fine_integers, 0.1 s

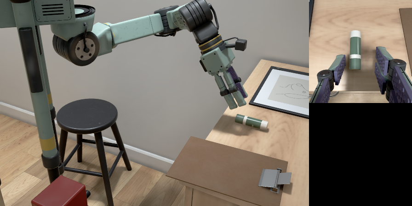R 618 -322 867, 40 -41 -82, -71 -70 0, 45. Camera 164 -1026 1300, 26 83 -49, 96 -29 1
61779,-32166,86689,25796,-10795,8098,4532

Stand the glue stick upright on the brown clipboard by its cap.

62445,-32041,85889,25790,-10781,8140,4533
